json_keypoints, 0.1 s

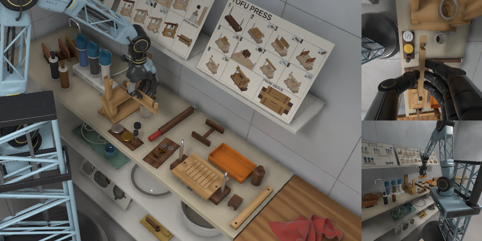R 180 -494 267, 5 -11 -99, 48 -87 12, 4, tips 0 -15 175, 30 13 177, 0 13 178, -30 13 177. Camera -1097 -153 1422, 66 -27 -70, -30 -95 9
{"arm": {"points": [173.9, -480.3, 386.4, 174.1, -483.1, 265.9, 185.6, -504.0, 268.8], "thumb": [0.0, -14.7, 175.4], "index": [30.3, 12.6, 177.5], "middle": [0.0, 12.6, 178.2], "ring": [-30.3, 13.1, 177.5]}}

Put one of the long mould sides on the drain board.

{"arm": {"points": [120.1, -498.5, 376.0, 120.8, -502.2, 255.6, 130.6, -519.5, 257.9], "thumb": [0.0, 5.3, 166.4], "index": [30.3, 2.7, 173.5], "middle": [0.0, -0.4, 173.2], "ring": [-30.3, 2.7, 173.7]}}
